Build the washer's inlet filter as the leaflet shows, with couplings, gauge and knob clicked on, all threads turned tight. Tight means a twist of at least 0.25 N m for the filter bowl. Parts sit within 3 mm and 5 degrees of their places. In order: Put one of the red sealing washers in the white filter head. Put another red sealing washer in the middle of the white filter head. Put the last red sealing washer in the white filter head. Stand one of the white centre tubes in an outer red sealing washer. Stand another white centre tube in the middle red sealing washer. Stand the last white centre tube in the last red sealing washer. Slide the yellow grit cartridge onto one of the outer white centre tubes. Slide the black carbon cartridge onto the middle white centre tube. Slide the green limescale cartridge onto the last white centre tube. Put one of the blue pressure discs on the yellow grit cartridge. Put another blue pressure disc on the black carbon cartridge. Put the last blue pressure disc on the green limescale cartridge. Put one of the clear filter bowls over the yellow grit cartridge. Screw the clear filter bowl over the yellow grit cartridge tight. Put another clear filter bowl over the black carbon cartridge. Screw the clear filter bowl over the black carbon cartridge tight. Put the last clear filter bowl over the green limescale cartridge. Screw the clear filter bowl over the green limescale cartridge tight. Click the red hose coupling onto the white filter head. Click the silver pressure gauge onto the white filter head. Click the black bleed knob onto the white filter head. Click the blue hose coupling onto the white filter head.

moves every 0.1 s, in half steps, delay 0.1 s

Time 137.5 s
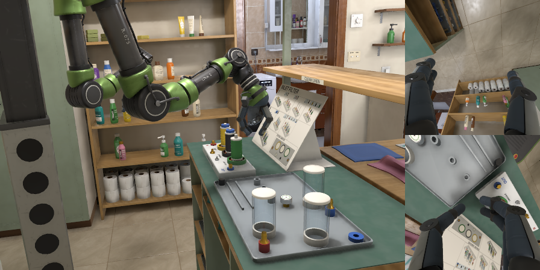C515 R541576537499600500410499544026t500478645i512521646m488521646e460540492 L422574658510598516402507521126t500575645i512426647m488426647e390543575

R543500363500510498500
R543502363498510498500
R543502363498510500500
R542502365498510500500
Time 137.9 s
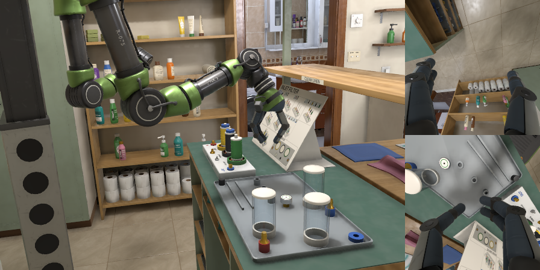C515 R548577517499600501413499549026t500478645i512521646m488521646e458541485 L423574657510598516402507521126t500575645i512426647m488426647e390543575

R542500365498510500500
R542500365498510498500
R545500363498510498500
R545502363500510498500
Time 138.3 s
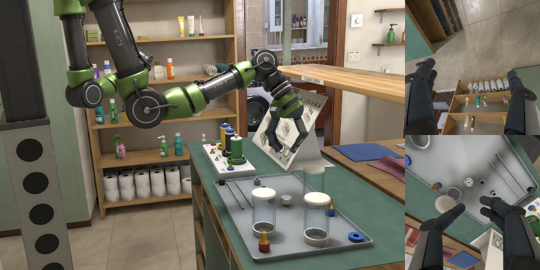C515 R556577491499600500417499555026t500478645i512521646m488521646e460541481 L423574657510598516402507521126t500575645i512426647m488426647e390543575

R545502363500510498500
R542502365498512498500
R542500365498512500500
R542500365498510500500
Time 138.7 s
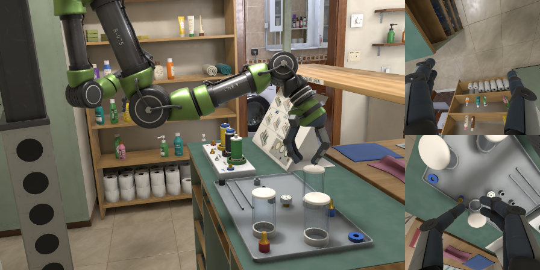C515 R564578468500600501420499560026t500478645i512521646m488521646e466540476 L423574657510598516402507521126t500575645i512426647m488426647e390543575

R542500365500510500500
R542500365498510498500
R540500371498510498500
R537500380498510498500
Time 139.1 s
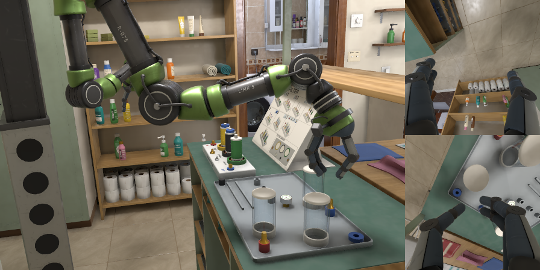C515 R572578445499600501424499565026t500478645i512521646m488521646e475536470 L423574657510598516402507521126t500575645i512426647m488426647e390543575

R530500400
R522498423500506500500
R511498455
hold
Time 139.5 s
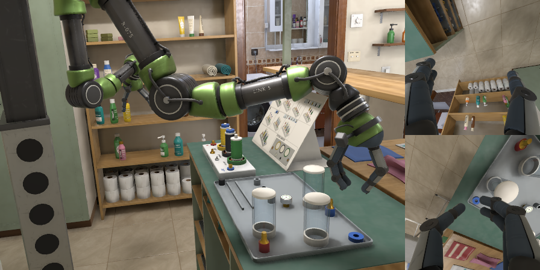C515 R578579427499600501427499568026t500478645i512521646m488521646e483532463 L423573657510598516402507521126t500575645i512426647m488426647e390543575

R498498496498500498500
R498496500
hold
hold
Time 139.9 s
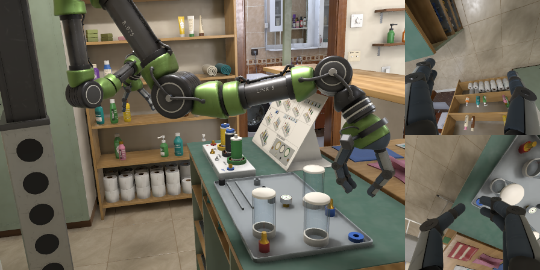C515 R579578424500600500427500569026t500478645i512521646m488521646e484531462 L423574657510598516402507521126t500575645i512426647m488426647e390543575

hold
hold
R496498504
hold
hold
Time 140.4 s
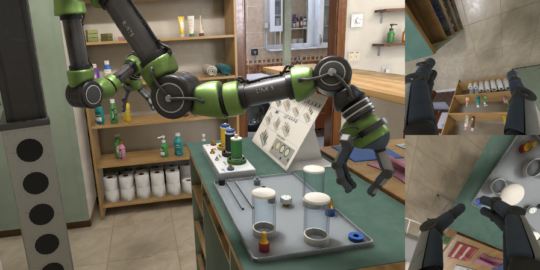C515 R579578425500600500427500569026t500478645i512521646m488521646e483531462 L423574657510598516402507521126t500575645i512426647m488426647e390543575

hold
hold
B503503501
B512511502
B522521504
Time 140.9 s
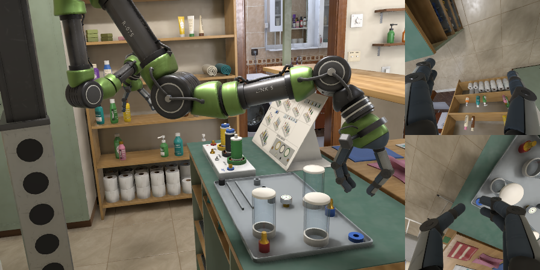C515 R579578425500600500427500569026t500478645i512521646m488521646e484531463 L422573657510598516402507521126t500575645i512426647m488426647e390543575

B527525506
B524522505
B514513503
hold
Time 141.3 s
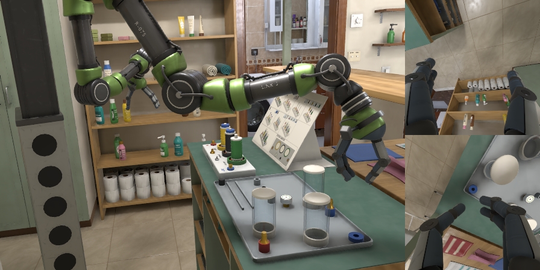C515 R584578439500600500426500568026t500478645i512521646m488521646e489531477 L425574670510598516402507520126t500575645i512426647m488426647e395543588

hold
hold
hold
hold
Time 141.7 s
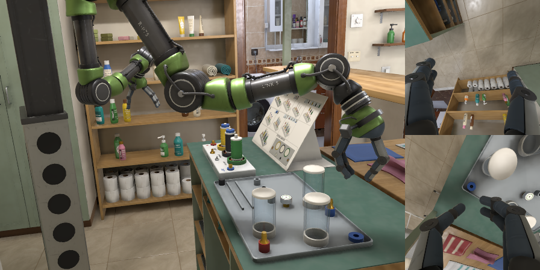C515 R585578441500600500426500568026t500478645i512521646m488521646e489532478 L425573671510598517402507519126t500575645i512426647m488426647e394543589

hold
hold
hold
hold
